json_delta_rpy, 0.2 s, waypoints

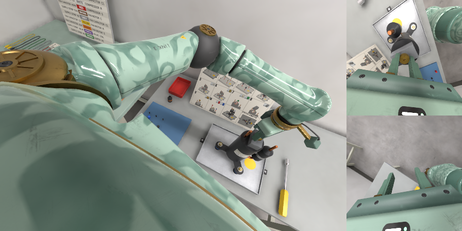R 327 -515 320, -19 -31 -93, -87 50 1, 55. L 438 -48 274, 0 0 -100, -89 45 0, 25. Base. Head 44 59. Camera 75 47 748, 37 36 -86, 69 -72 0

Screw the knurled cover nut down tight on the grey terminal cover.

{"right": {"position": {"x": 0.0, "y": -0.2, "z": -0.2}}, "left": {"position": {"x": -1.0, "y": -1.5, "z": -1.4}, "rotation": {"roll": 0.0, "pitch": 0.0, "yaw": -21.5}, "grip": 0.17}, "base": {"forward": 0.0, "left": 0.1, "turn_left": 0.0}, "head": {"pan": -0.1, "tilt": -0.1}}
